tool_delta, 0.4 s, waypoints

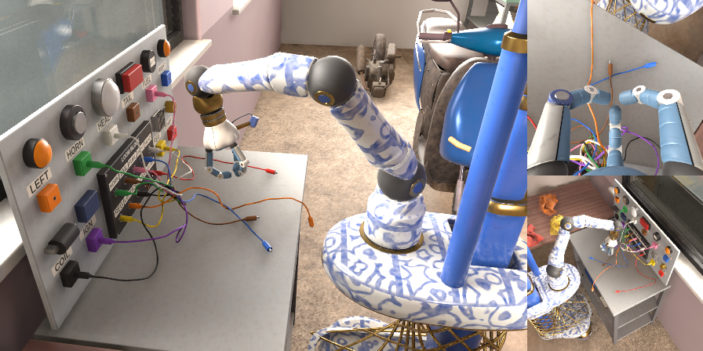R -69 596 1004, 30 95 -7, -24 0 -97, 15, tips 0 -15 132, 13 8 132, -14 8 132. Base. Camera 742, 0 51 86, 100 -1 0

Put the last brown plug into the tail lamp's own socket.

R485502548507521439501t500500500i500500500m500500500 B500500500
